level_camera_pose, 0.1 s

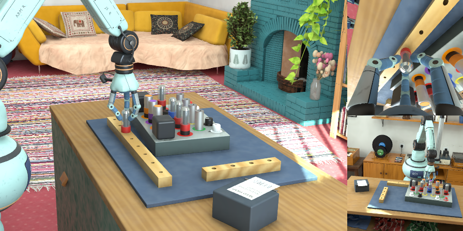R -153 548 1686, 1 100 0, 89 -1 45, 23, tips 0 -18 146, 18 11 146, -17 11 146. Base. Camera 646, 0 31 95, 100 -1 0
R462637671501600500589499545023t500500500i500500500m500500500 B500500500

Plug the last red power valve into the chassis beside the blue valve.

R462636671501600500589499545008t500521488i475486484m527484482
